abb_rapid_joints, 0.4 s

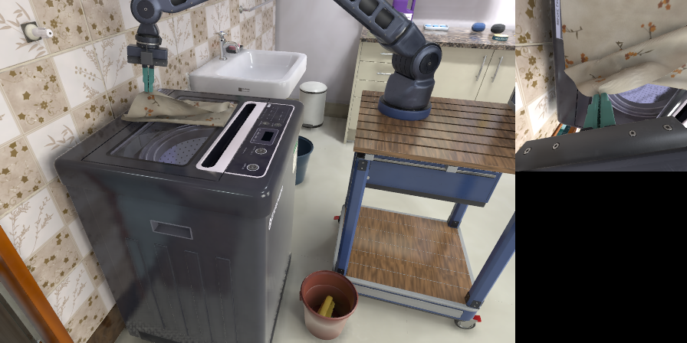R joints -35 50 -5 57 9 63 91, 951 454 1042, 11 15 -98, -87 -46 -17, 2. Camera 322 1285 1391, 26 -78 -56, -95 -31 -1
MoveAbsJ [-34.6,49.9,-4.6,57.2,8.5,63.3,90.6], vmax, fine, tool0;
g_MoveTo 1.9;

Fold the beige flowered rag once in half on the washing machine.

MoveAbsJ [-25.5,45.6,1.1,65.6,12.5,49.1,74.1], vmax, fine, tool0;
g_MoveTo 0.0;
